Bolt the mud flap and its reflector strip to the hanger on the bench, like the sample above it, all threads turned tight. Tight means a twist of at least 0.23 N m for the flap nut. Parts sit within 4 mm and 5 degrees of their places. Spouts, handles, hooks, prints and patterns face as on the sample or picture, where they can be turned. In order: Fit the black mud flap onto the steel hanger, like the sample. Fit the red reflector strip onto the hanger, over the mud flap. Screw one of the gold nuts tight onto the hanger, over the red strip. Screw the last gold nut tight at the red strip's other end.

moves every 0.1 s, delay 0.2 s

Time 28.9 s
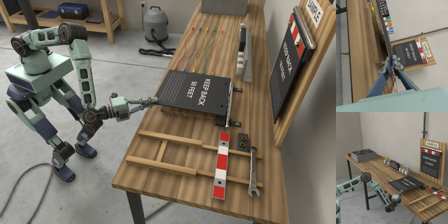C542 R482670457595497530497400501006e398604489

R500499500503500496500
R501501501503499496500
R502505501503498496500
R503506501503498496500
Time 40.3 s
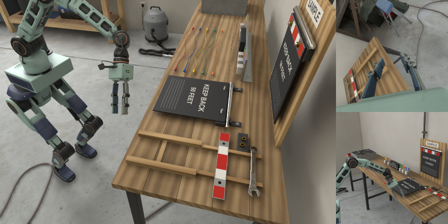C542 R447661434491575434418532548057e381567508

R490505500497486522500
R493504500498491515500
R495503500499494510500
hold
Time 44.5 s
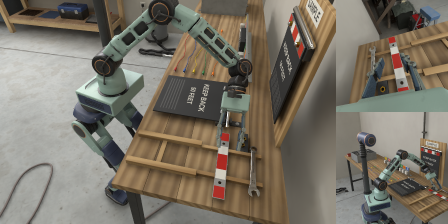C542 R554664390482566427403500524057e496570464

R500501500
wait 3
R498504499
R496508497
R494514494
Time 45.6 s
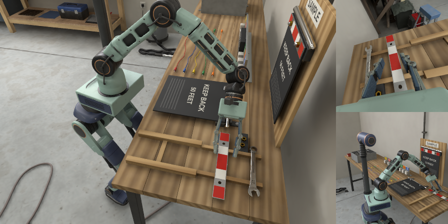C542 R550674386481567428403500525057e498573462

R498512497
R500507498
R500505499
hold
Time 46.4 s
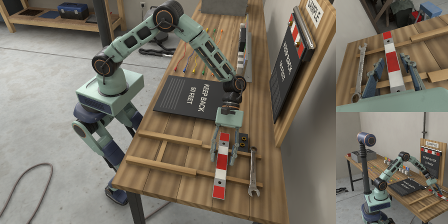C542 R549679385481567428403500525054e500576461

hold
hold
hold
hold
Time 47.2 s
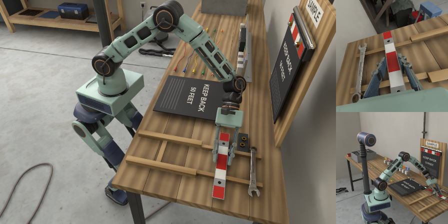C542 R549679385481567428403500525039e500576461

R502479511
R504476521
R506477530
R507481540
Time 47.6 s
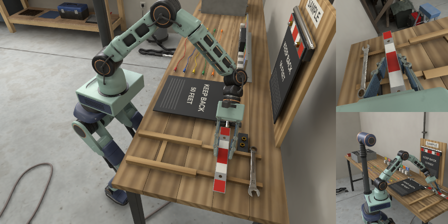C542 R550671390482567428403500525039e496571464

R508487547
R510494553
R511498554
R511500554
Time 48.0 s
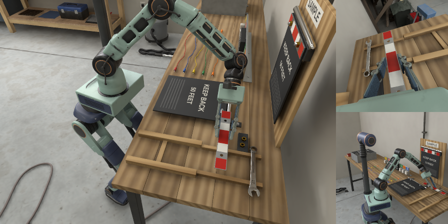C542 R554665413482567428403500524039e495568473

R511501556
R511501555
R511501553
R511501554
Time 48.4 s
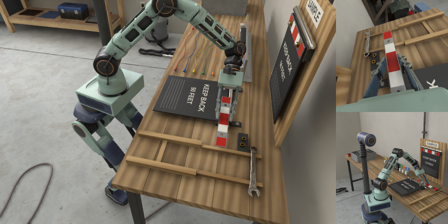C542 R558665434481567428403500525039e498570482

R511501554
R510501549500500499500
R509502543
R508503535
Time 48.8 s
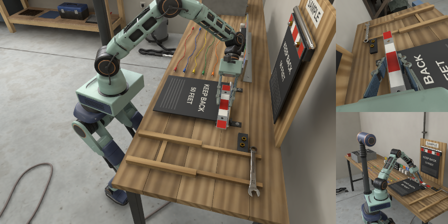C542 R562666457481567428403500525039e501574491

R507505531
R506505523
R505504517
R503502511
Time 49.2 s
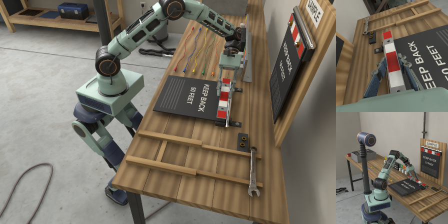C542 R565668471482567428403500525039e504579497

R501502507
R501500503
hold
R500499500
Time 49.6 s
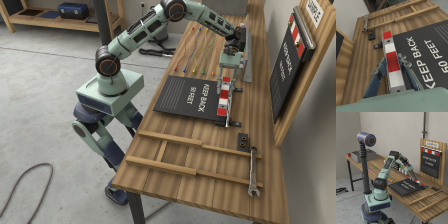C542 R566669474482567428403500525039e505581499

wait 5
R500500500
R500502500
R500503500
R500504500500500501500
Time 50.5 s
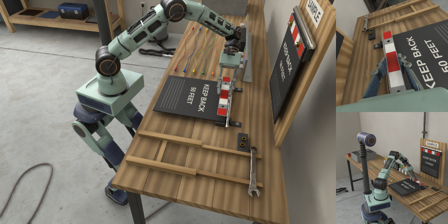C542 R566669474482567428403500525039e505581499

R499504500
R499504500
R499504500
R500504500
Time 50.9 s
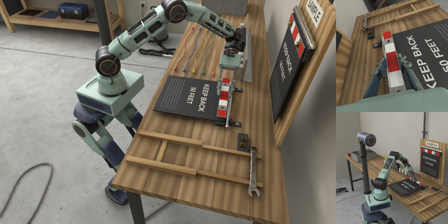C542 R565671474481567428403499525039e505582499

R500504500
R500504500
R500504500
R500504500
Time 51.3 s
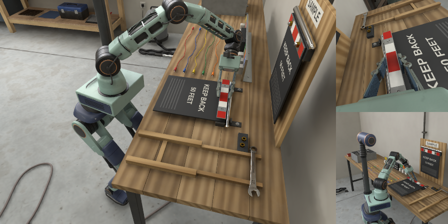C542 R565673474481567428403499525039e506583499

R500504500
R500504500
R500504500
R500499500
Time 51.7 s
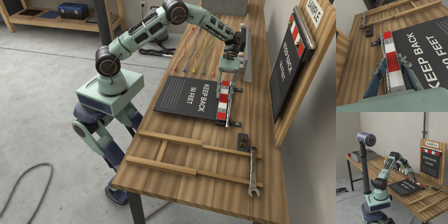C542 R565675474481567428403499525039e507584500

hold
hold
hold
hold
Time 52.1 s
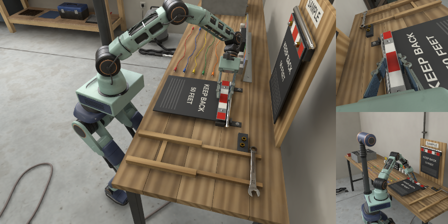C542 R565675474481567428403499525039e506584499

hold
hold
hold
hold
R500500500500500500511
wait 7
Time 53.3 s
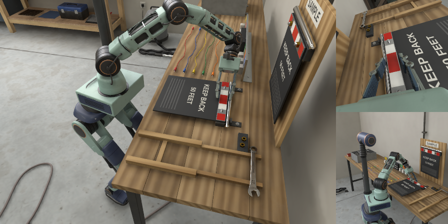C542 R565675474481567428403499525051e506584499

R499499500
R499495500
R500490497
R501486492503499499500
R502483482507499499477
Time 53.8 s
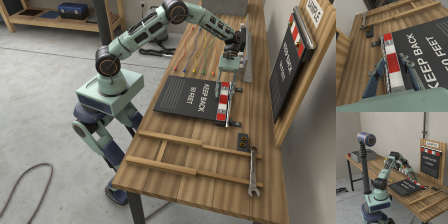C542 R565673473481567428403499525051e506583499

R503481470512498498500
R505483460516497497500
R507486452520495496500
R508490446523495495500
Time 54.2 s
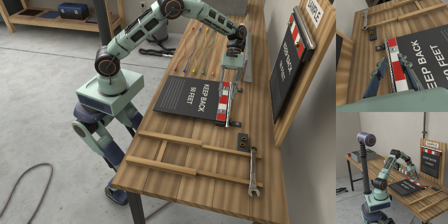C542 R567665461486578440402498521029e500572487

R509494444524495495500
R510498445523495496500
R511503444523494497500
R510507446521495497500
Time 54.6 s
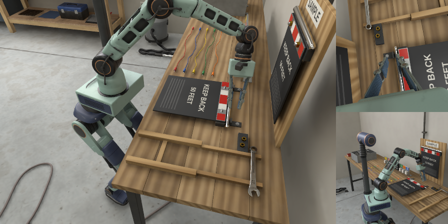C542 R572662437494595470401498513028e493567464

R508509449518495497500
R505511459514496498500
R502511470509498499500
R500510481505499499500
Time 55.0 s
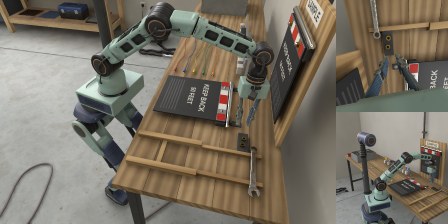C542 R575665416498600497400498506028e494578444

R499507490
R499504495
hold
hold
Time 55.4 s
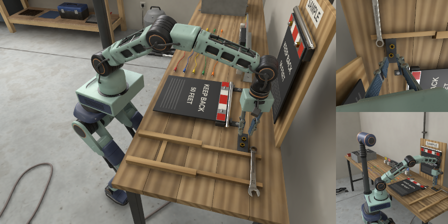C542 R575669410499600501400499505028e495583439

hold
hold
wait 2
R500503500
R501507500499499500500
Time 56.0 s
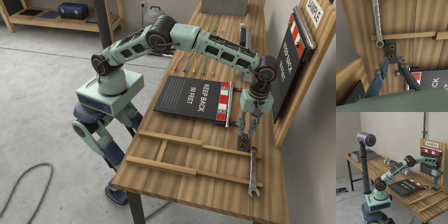C542 R575669410499600501400499505028e495582439

R501512500
R502514501
R501514500
R500512500
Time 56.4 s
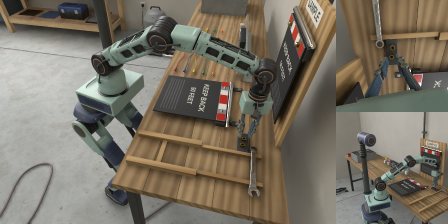C542 R576673410499600500400499504028e496584439

R500508500
R500505500
hold
hold
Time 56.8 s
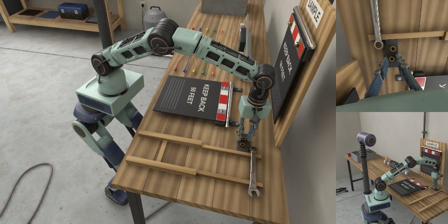C542 R576677410499600500400499504028e496585439

R500500500500500500482
hold
hold
hold
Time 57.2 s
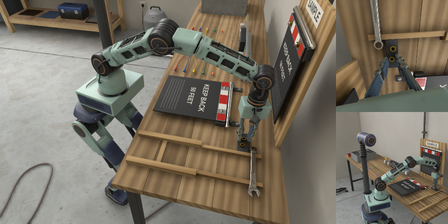C542 R576677411499600500400499504017e496585439

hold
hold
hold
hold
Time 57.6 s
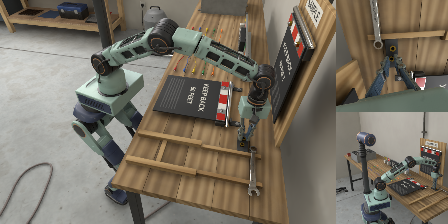C542 R576677411499600500400499504016e496585439

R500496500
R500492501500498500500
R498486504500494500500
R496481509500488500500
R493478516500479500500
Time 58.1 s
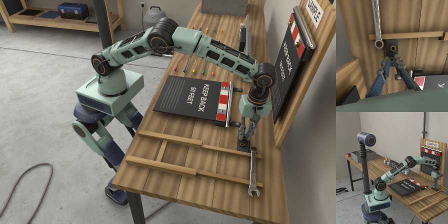C542 R576674411499600500400499500017e495583439

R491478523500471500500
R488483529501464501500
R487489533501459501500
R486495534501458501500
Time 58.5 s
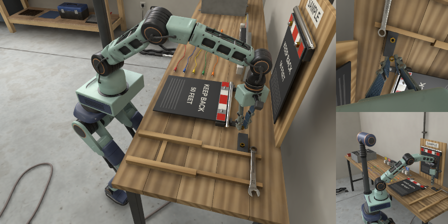C542 R572665420499600500408499460017e489574442

R485499536501457500500
R485502536501458500500
R486503534501461501500
R488504531501466501500
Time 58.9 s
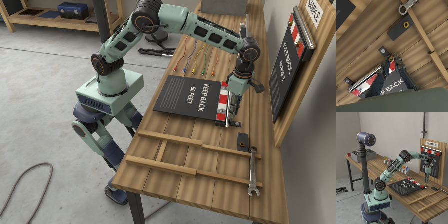C542 R565664436500600499450499413016e482567444

R490506526501473501500
R492507521501480500500e494498496
R494506515500488500500e495501492
R496505509500494500500e497502493
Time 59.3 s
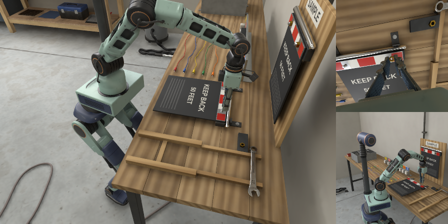C542 R560666447499600500491500400016e479564444

R498503505501498500500
R499501503501499500500
hold
hold
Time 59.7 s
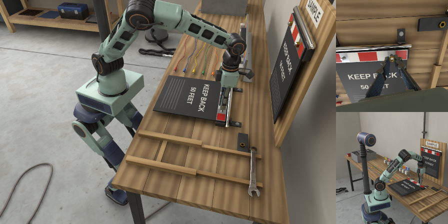C542 R559668450499600500497500400016e478565442

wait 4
R500501500
R501502500
R501503500499500500500
R501504500
R500505500500500499500
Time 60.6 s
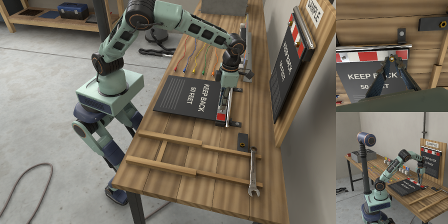C542 R559668450499600500497500400016e479565442

R500505500
R500504500
R501504500
R500504500
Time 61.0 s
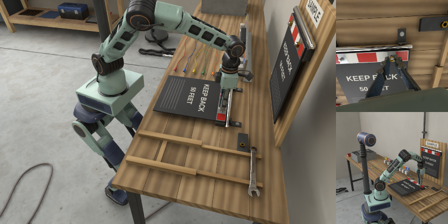C542 R559670450500600500497500400016e479565442

R500504500
R500504500
R500504500
hold
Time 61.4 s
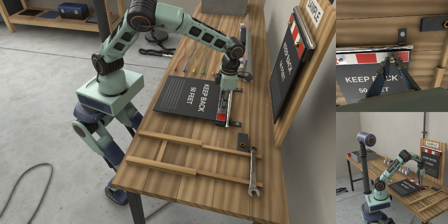C542 R559672450500600500497500400016e479566442

R500500500
hold
hold
hold
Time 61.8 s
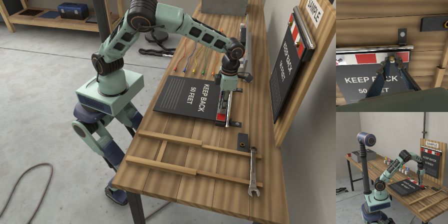C542 R559672450500600500497500400016e479566442

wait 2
R500500500500501500500
R500501500499514500500
R500501501499533500500
R500501500500544500500
R500501500500546499500
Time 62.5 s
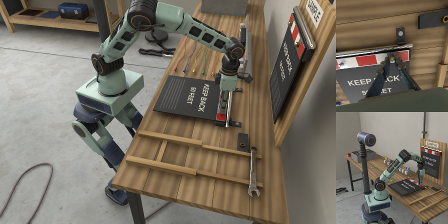C542 R559672450500600499474499404016e480565444

R500501500499547499500
R500500500500547500500
R500501500500547500500
R499501500499546500500
